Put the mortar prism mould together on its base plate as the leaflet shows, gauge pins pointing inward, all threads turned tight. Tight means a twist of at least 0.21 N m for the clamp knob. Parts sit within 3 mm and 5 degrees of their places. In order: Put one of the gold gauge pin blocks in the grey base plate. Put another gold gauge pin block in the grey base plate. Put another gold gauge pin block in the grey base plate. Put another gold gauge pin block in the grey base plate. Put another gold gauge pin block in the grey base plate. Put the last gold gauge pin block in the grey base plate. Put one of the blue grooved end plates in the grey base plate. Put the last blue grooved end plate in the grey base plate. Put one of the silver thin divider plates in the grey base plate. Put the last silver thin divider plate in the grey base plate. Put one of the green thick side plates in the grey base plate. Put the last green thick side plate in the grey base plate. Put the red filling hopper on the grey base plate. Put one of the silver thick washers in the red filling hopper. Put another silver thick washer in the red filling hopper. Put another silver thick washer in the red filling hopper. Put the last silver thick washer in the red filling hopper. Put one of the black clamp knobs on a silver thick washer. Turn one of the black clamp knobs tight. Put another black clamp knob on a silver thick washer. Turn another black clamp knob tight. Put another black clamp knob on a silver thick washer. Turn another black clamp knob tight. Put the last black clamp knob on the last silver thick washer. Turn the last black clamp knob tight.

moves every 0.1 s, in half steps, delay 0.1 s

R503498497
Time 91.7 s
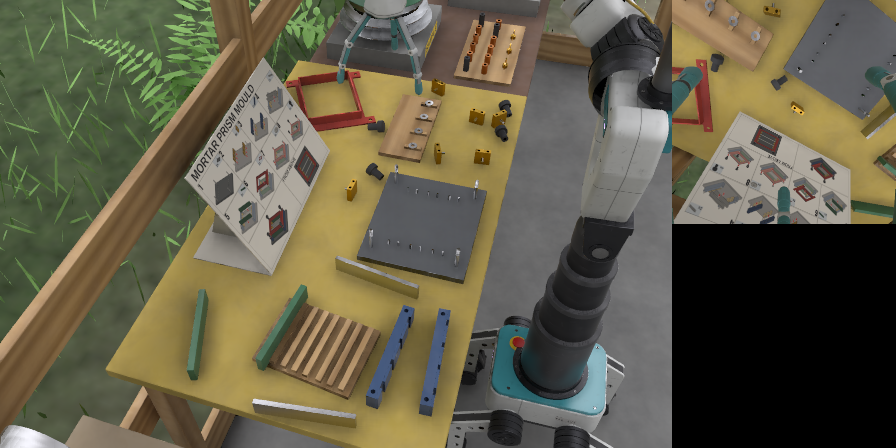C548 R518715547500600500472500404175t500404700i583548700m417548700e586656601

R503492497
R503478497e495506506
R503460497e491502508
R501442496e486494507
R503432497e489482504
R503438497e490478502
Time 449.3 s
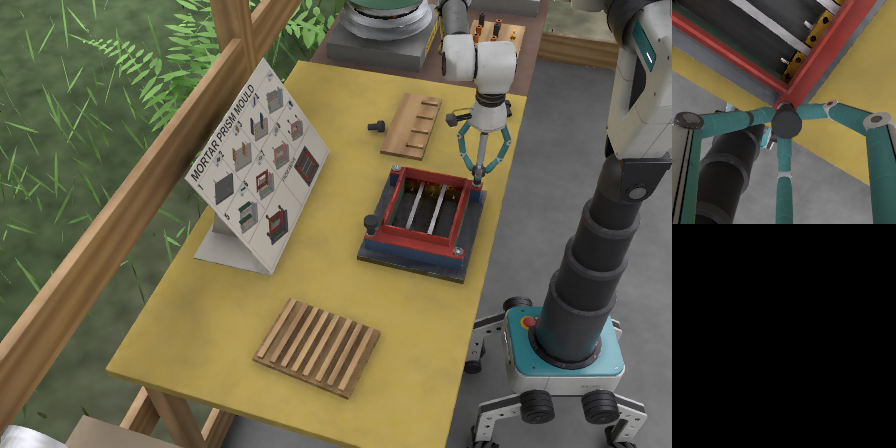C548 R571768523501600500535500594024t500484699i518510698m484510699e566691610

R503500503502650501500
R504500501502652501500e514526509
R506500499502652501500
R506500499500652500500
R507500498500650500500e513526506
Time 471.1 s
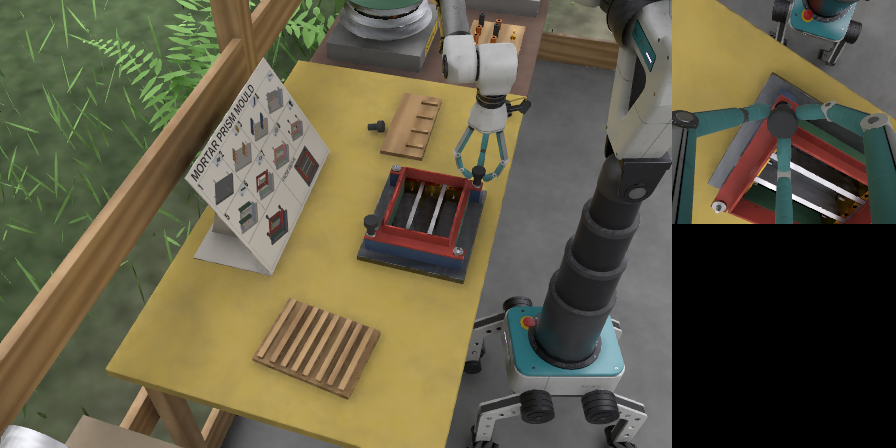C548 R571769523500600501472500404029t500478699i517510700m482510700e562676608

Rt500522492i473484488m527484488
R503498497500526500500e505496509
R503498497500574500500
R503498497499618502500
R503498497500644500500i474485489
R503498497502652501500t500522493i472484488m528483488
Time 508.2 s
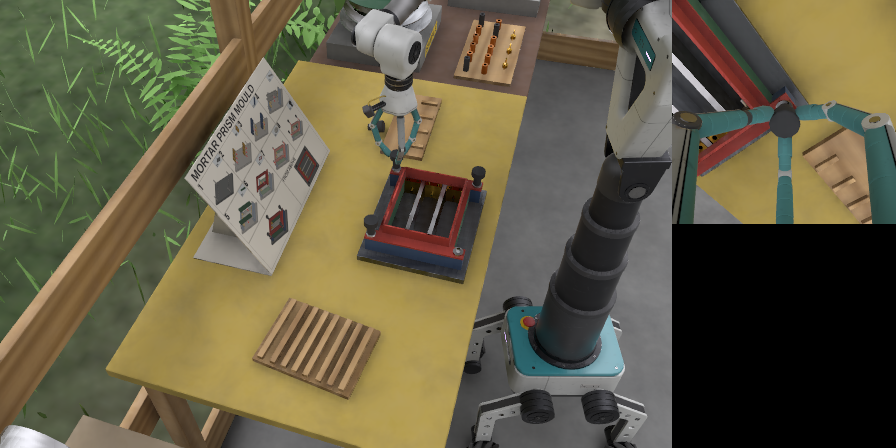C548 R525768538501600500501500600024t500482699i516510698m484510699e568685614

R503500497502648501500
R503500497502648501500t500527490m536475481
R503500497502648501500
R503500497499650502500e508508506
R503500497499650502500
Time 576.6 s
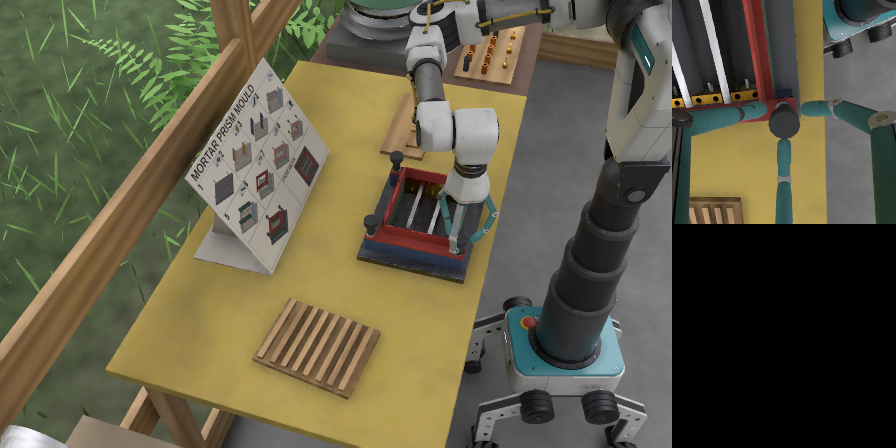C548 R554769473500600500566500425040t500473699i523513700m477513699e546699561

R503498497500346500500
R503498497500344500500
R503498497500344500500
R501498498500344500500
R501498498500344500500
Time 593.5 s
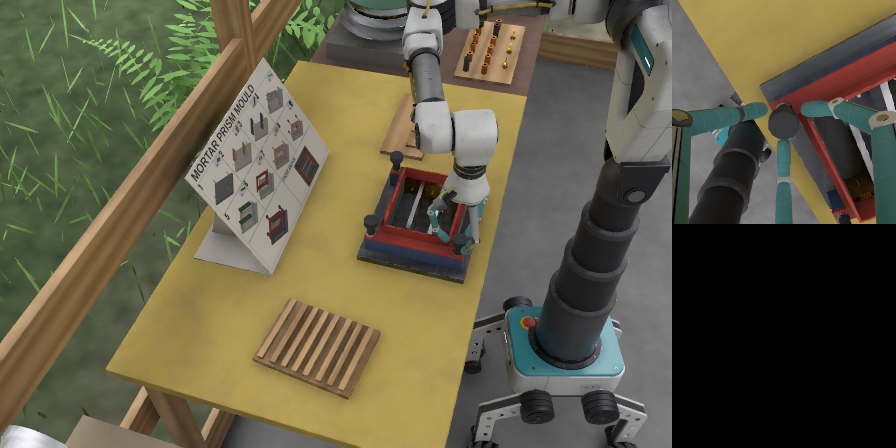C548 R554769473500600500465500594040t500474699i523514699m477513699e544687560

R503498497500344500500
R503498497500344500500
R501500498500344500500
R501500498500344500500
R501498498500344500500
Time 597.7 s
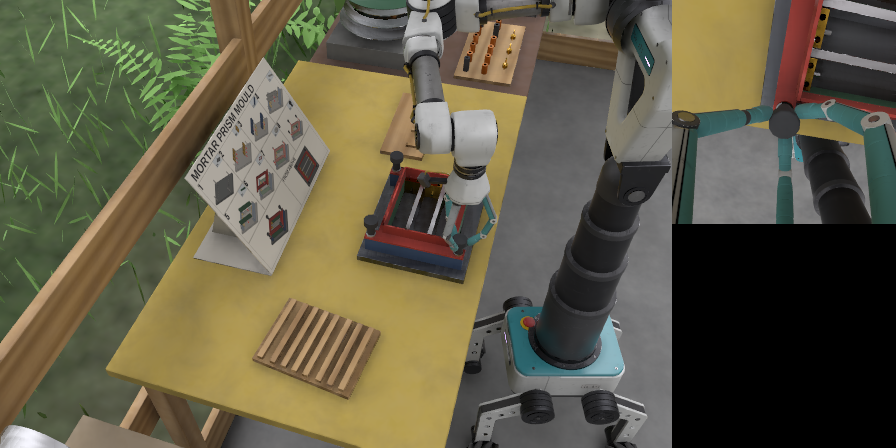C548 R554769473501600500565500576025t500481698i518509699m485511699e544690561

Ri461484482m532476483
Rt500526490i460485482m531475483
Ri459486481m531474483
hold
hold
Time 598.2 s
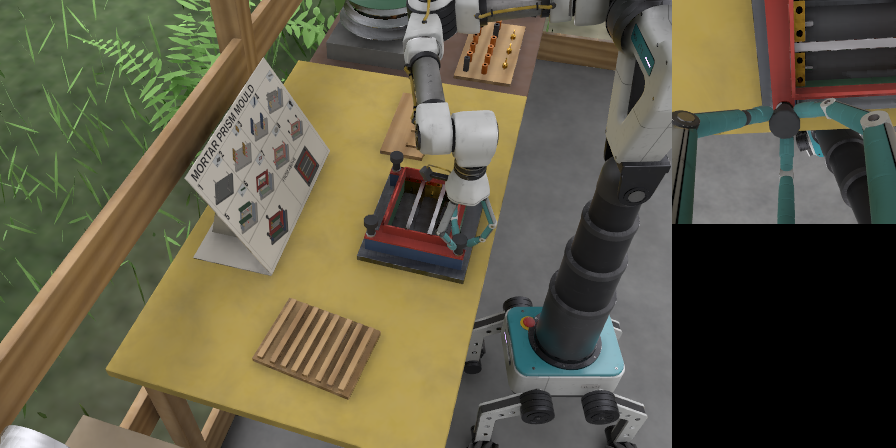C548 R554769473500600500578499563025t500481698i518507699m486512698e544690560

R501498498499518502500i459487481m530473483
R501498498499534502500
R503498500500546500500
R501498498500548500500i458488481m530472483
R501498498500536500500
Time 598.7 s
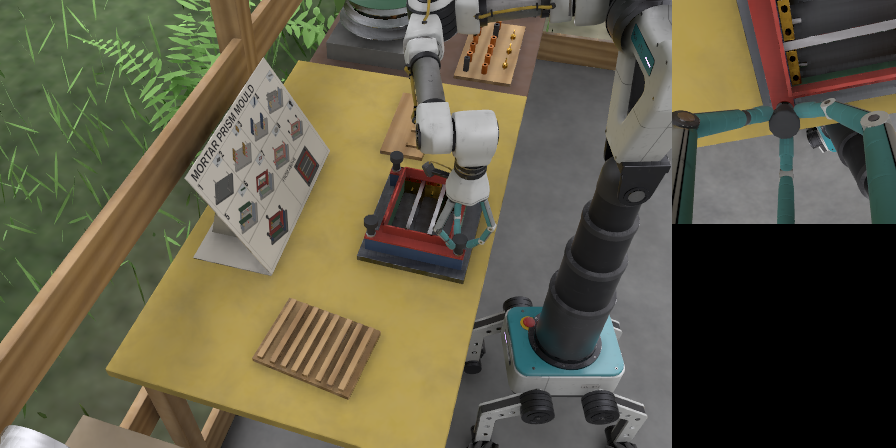C548 R554770473500600500588500548025t500481698i518508699m486511698e544691561

hold
Ri458490482m529470483
hold
Rt501526490i457490481m528469483
hold
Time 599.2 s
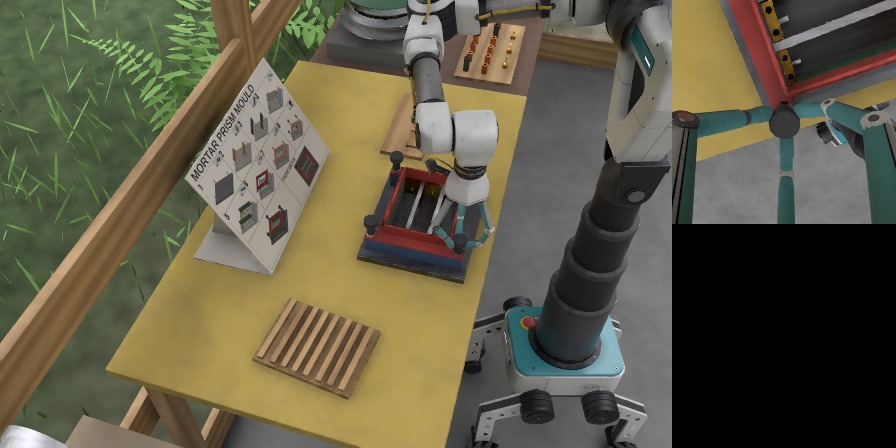C548 R554770473500600500593500538025t500482698i518508699m486512699e544692561

R503498500500512500500t501526490i456491481
R503498500500528500500
R501498498500542500500
R501498498502550501500t501526490i456492481m528468483
R503498500502544501500
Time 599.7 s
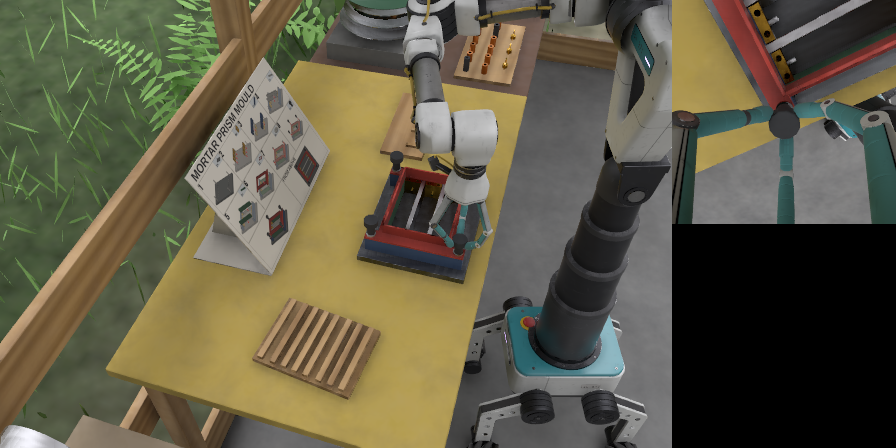C548 R554769473500600500597500524025t500482698i518507699m486512699e544692561

R503498500500530500500t501526490i455493480m527466482
hold
Rt501526490i455495481
R503498497
Rt501526490i455496481m526464482
R503498497502506501500
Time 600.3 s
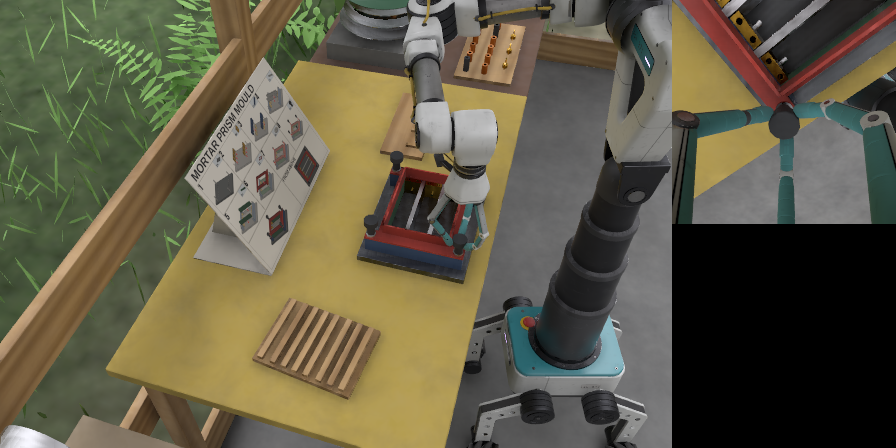C548 R554769473500600499600500509024t500482698i517507698m485512699e545693561

R503498497502520501500
R503498497500536500500t501526491i454497481m526463482
R503498497500548500500t501526491
R503498497500550500500t501526490i454498480
R503498497500538500500
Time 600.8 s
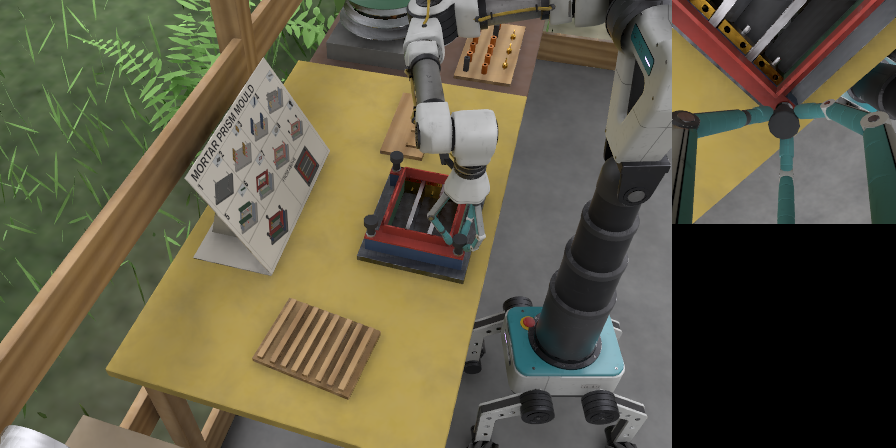C548 R554769473500600499600499491024t500481698i511515698m486511699e545694561

Rt501529488i491474492m522468484
Rt500528490i506481503m529502490
R513496503
Ri501486499
Rt500528489i499485496m531500488
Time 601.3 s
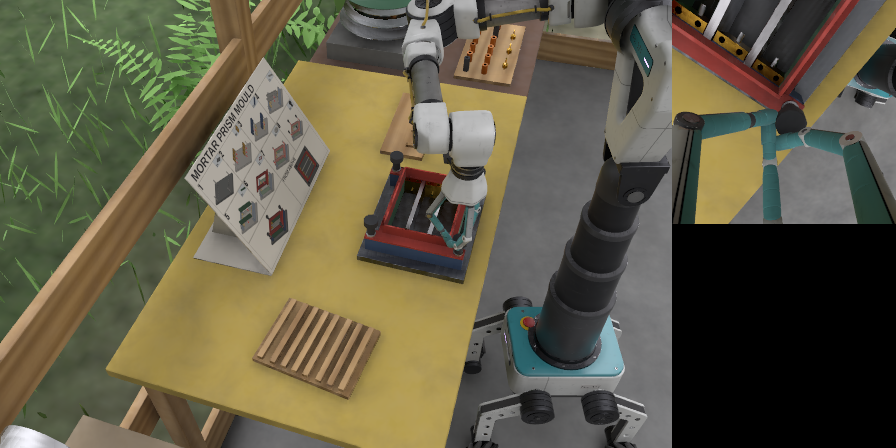C548 R553770472500600499597500478020t500487697i479503687m493486693e545695561

R516498503503512500500t500528489
R516498503503532500500i498484496m532500488
R516498503501552498500t500528489
R516498503500562500500i498484495m532499487
R517498504501568498500i497485494
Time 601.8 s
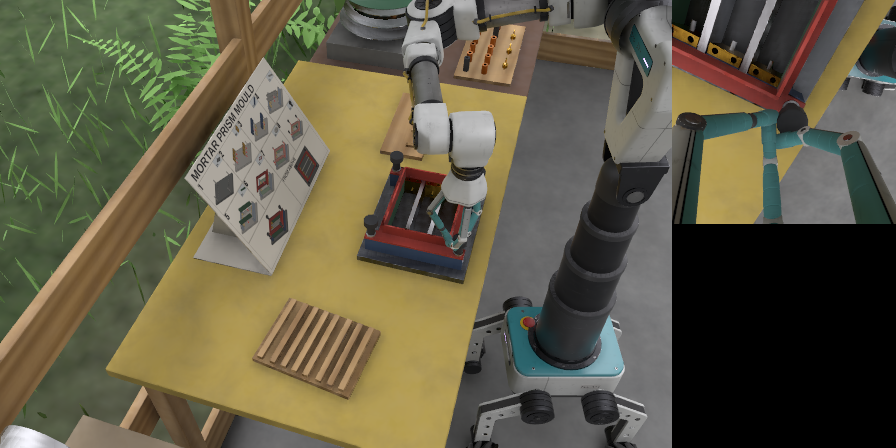C548 R552770472499600500591501459018t500489697i480502688m493486694e545695561

R520498504501568498500
R520498501500556497500
R522498502500536497500
hold
hold
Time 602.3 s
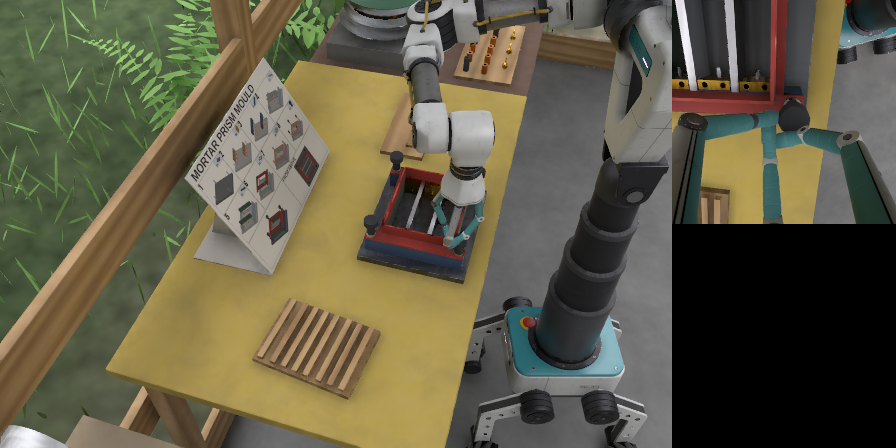C548 R552770472499600499569500427017t500490697i480502688m493486694e546697562

hold
hold
hold
R523498501501518498500m531500487
R523498501501538498500t500525490m530501487
R523498501500554497500
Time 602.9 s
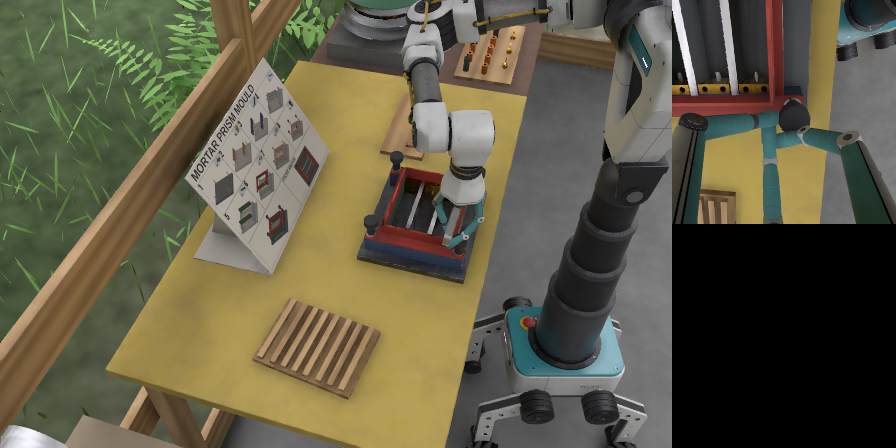C548 R551770473498600499563501423017t500491697i480502688m493486694e546698562

R526498500500558497500t500524490
R526498500500560497500t500523490m529501487
R527498499501558496500m529502487
R530498499501542496500t500521490m528502487
hold
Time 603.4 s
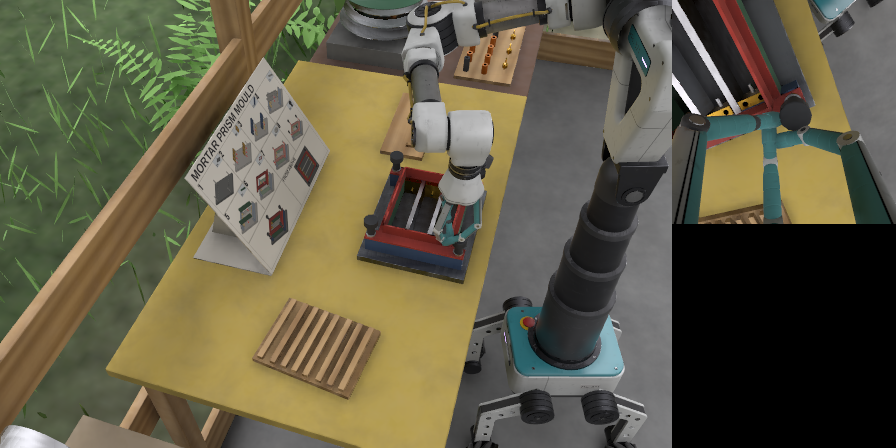C548 R550770473498600500527500404015t500493696i480502688m494486693e546700562

Rt500521490i496484493m529501487
Rt500520491m528502488
hold
Ri496485493
Rt500519491i493490493m523496488
Rt500513494i499494497m517499492
Rt500495500i517505505m498510501
Rt500479504i535515511m479521507
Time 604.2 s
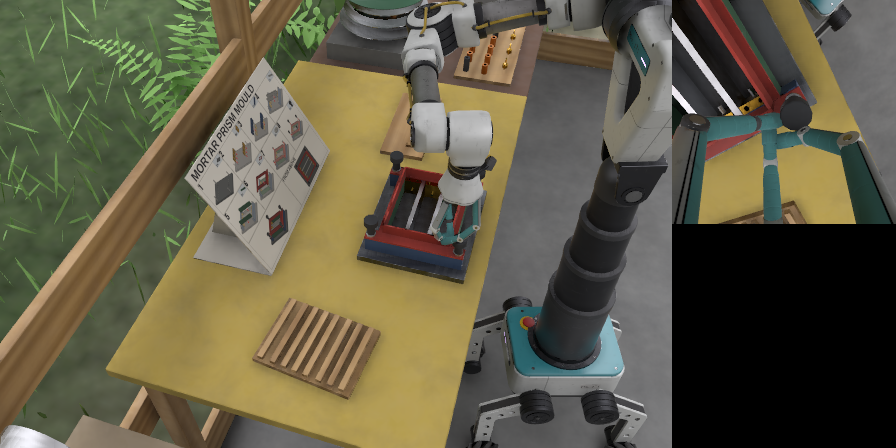C548 R550770473498600500520500402015t500494695i480502688m493486692e546701562

Rt500476504i537516510m474524508
Rt500481503i544516511
Rt500494501i546509510m495513502
Rt500501500i520498502m503507500
Rt500504500i500494500m505504500
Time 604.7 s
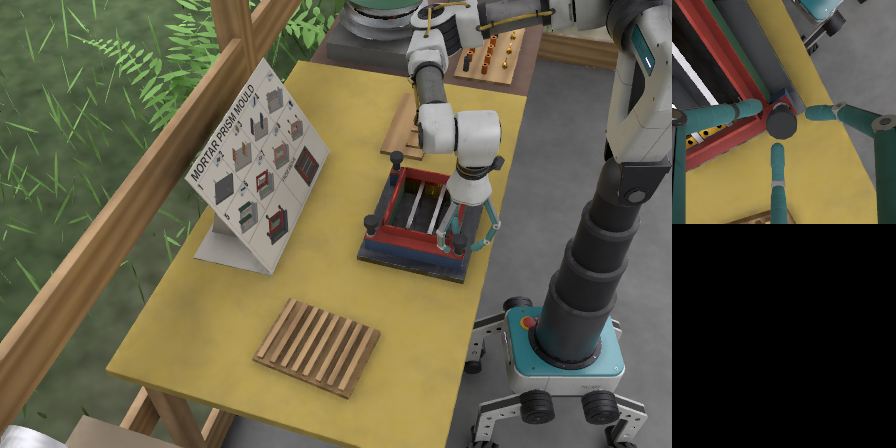C548 R555769473499600500521500402054t500467699i526521700m468512700e547701561

Ri491493499m503500500
Rt500502500m503499500
Rm502499500
Ri498499500m502499500
Rt500501500
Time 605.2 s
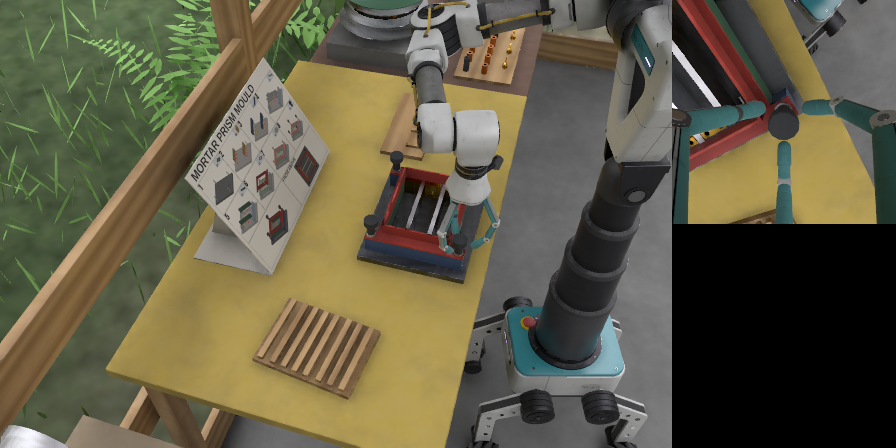C548 R554770473500600500521500402044t500472699i524514700m474515700e547702561

Ri499500500m501499500
R501498498500468500500
R501498498500426500500m501499500e495476503
R501498498500388500500
R501498498500370500500
R503498497500364500500
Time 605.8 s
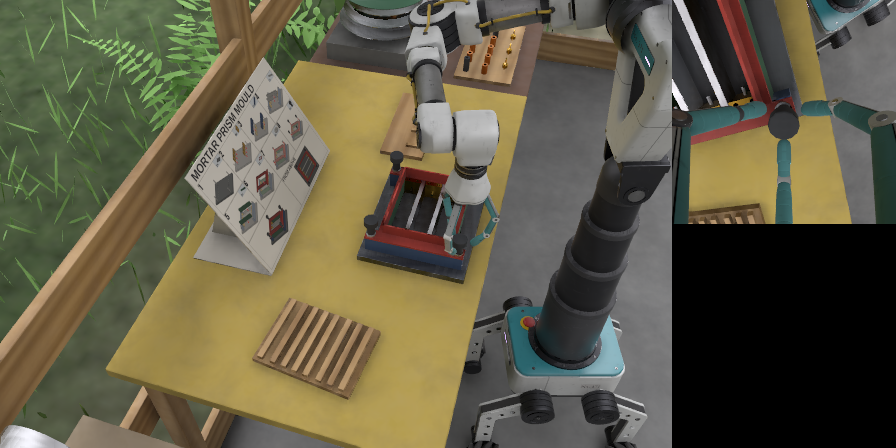C548 R554770473500600500551500414042t500473699i523514700m476514700e546699561

R501498498500362500500
R501498498500360500500
R503498497500360500500
R501498498500360500500
R503498497500362500500i499499500m502499500
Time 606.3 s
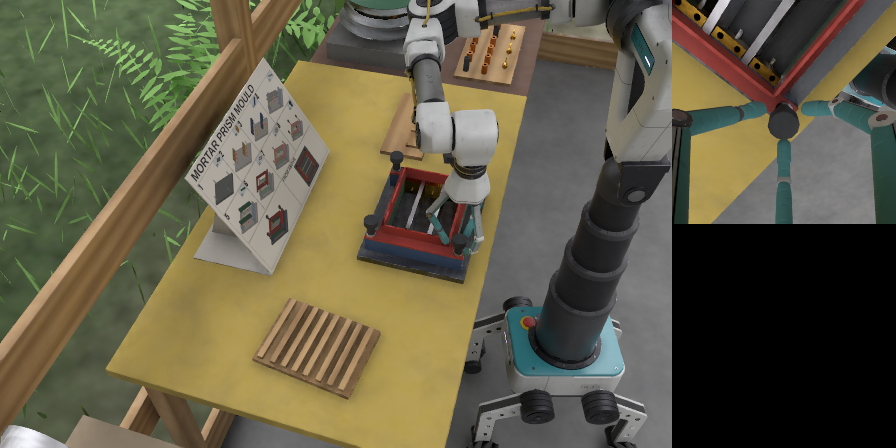C548 R554769473500600500600500496042t500473699i523514700m476514700e545694561

R501498498500392500500t500504500i495497500m505497500
R501498498500436500500
Rt500504500i495497500m505497500
Rt500504500i495497500m505497500
Rt500504500i495497500m505497500
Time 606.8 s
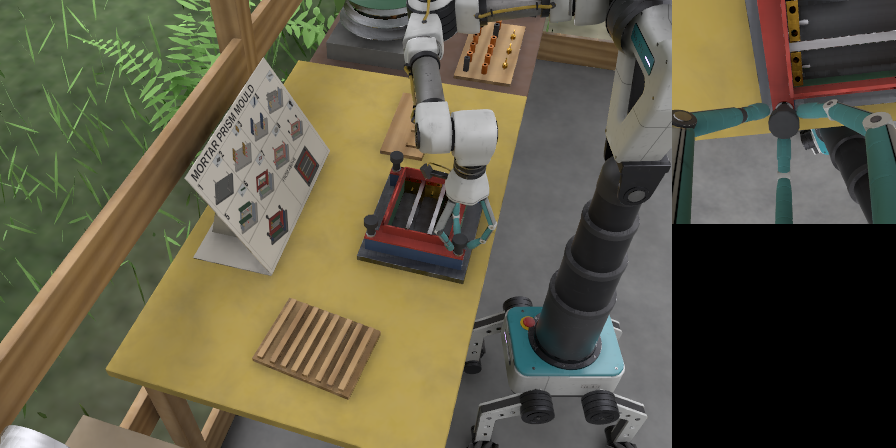C548 R554769473501600500581500559031t500477699i519511700m481511700e544691561

Rt500504500i500500499m501500499
Rt500507498i489494496m511494496
Rt500518493i475486489m525486489
Rt500528489i463478482m538478482
Rt500528488i462478480m539477480
Rt500528489i462478481
hold
R503498497500510500500
R503498497500528500500
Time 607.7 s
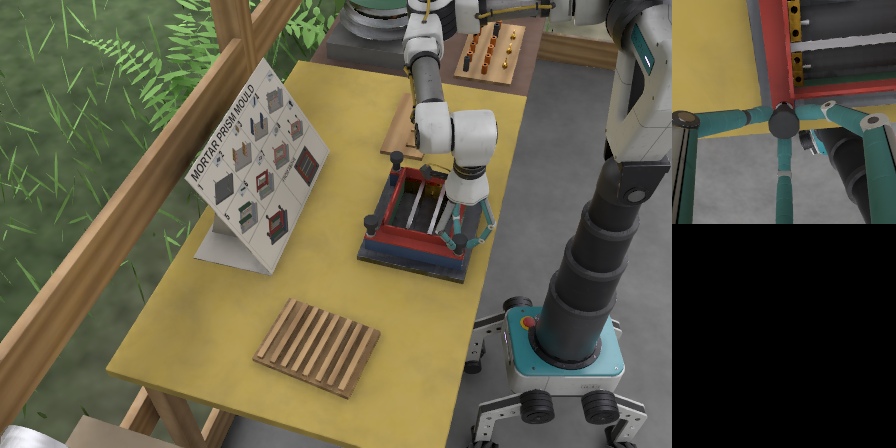C548 R554770473501600500581500559025t500481698i516510699m484510699e544691561

R501498498500542503500
R501498498500548503500
R501498498502540501500i460481481m535475481
Ri459484481m533474481
R502498501500512500500i458485481m532472482
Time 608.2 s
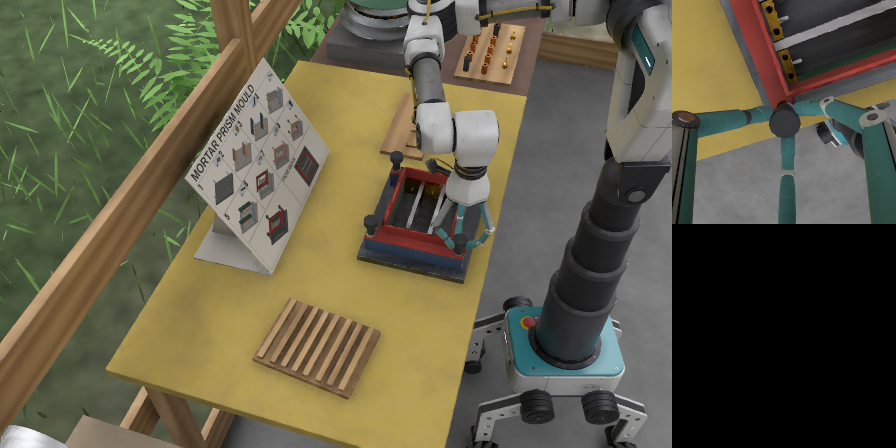C548 R554770473500600500593500536025t500482698i519506699m487513699e544692561

Rt500527490i457487481m531471482
hold
Ri456488481m531470482
R501498498500506500500i456489481m530469482
R503498500500520500500
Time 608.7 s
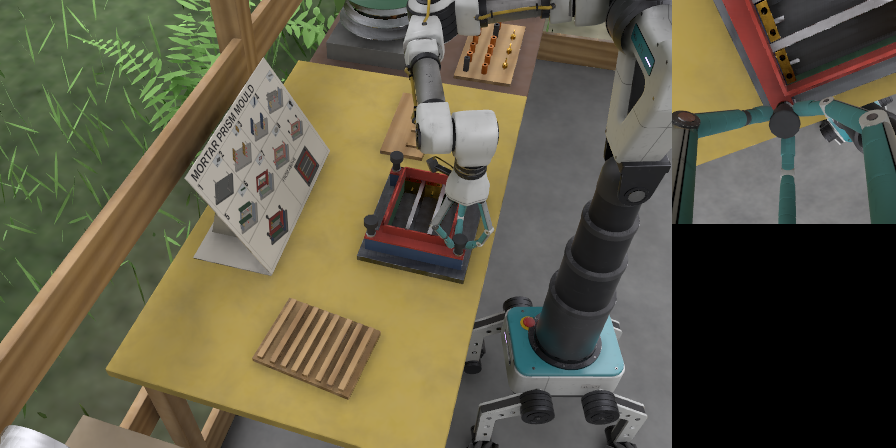C548 R554769473500600500594500533025t500482698i519506699m487513699e544692561

R503498500500536500500i455490481m530468482
R503498500500548500500m529467481
R503498500500548500500t501527490i454492481m528465481
R503498500500534500500t501527490i453495481m527463481
hold
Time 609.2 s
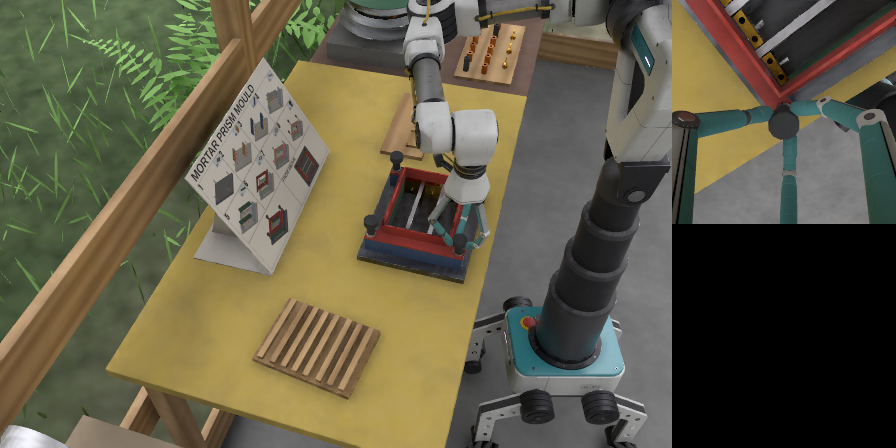C548 R554769473500600500600500509024t500482698i518503699m488515699e545693561

Rt501527489i454499481m526460480
Rt501527489i454501481m526458480
Rt501527490i454502481m525457480
Rt501524491i458497483m527463481
Rt500511497i483496495m513486495
Rt500499500i500500501m500500501
Ri500501500m499500500
Rt500499500i500502500m497500500
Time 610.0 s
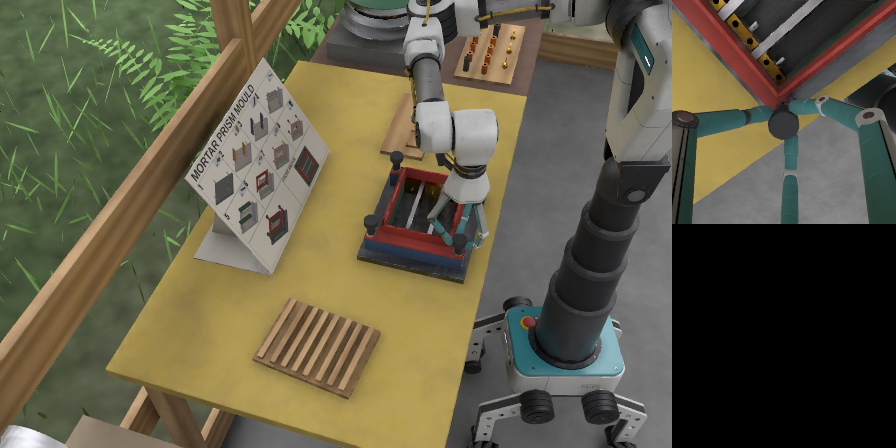C548 R554769473500600499600500505026t500480698i519501699m488516699e545694561

Rt500499499i500503499m497500499
Rt500497500i502504500m496501500
Rt500491501i506510500m491501500
Rt500493501i505511500m492499500
Rt500497501i503507500m494498500
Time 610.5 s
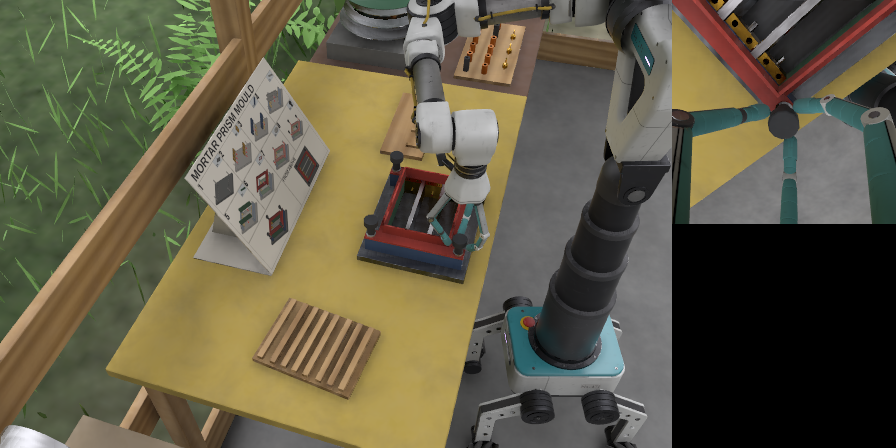C548 R554769473500600499600500504036t500475698i523507699m482517699e545694561

Ri500502500m497498500
Ri499500500m499498500
Rm499499500
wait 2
R501476498
R498450496
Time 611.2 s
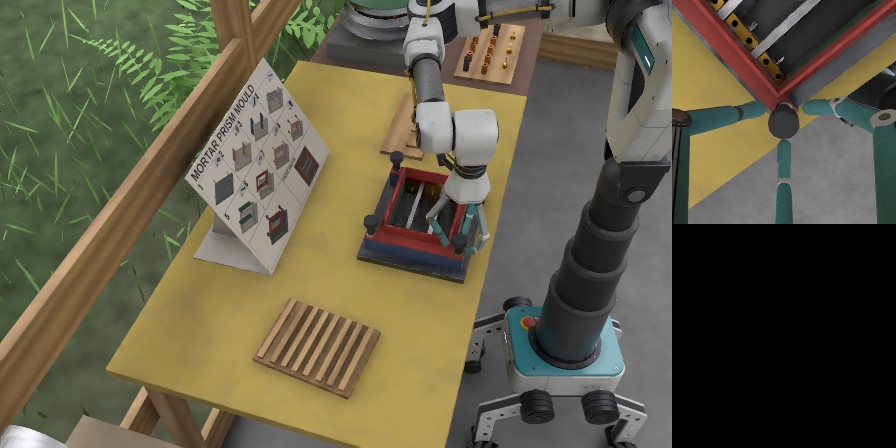C548 R554769473500600499600500504044t500472699i525514699m476514699e545694561

R483418480
R468400466
R461408460
R465428464
R479456475
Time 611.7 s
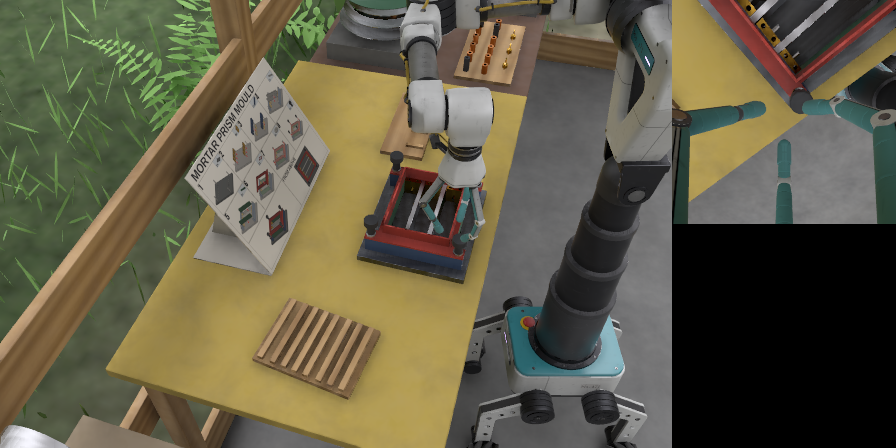C548 R549753468500600499600500504044t500472699i525514699m476514699e543686558

R490478487
hold
hold
hold
hold
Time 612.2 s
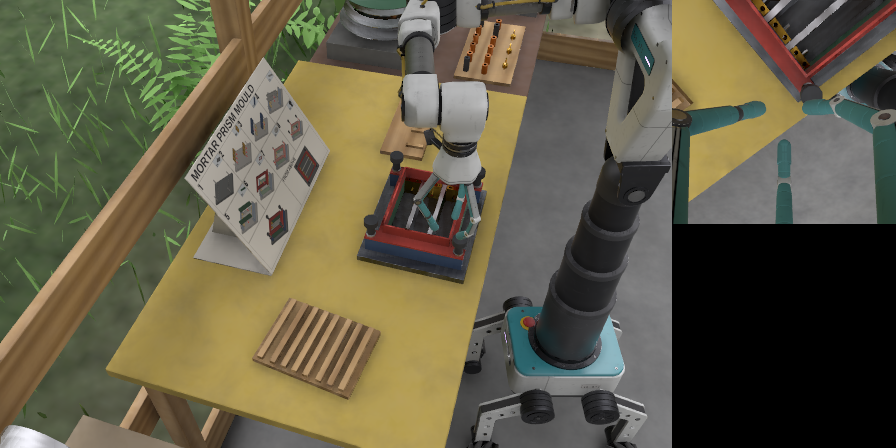C548 R547749466500600499600500504044t500472699i525514699m476514699e543683555

hold
hold
hold
hold
hold
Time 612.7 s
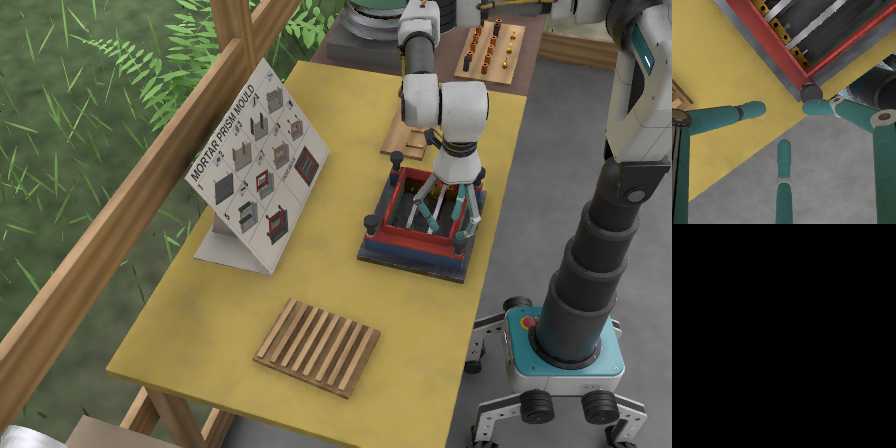C548 R547749466500600499600500504044t500472699i525514699m476514699e543683555

done
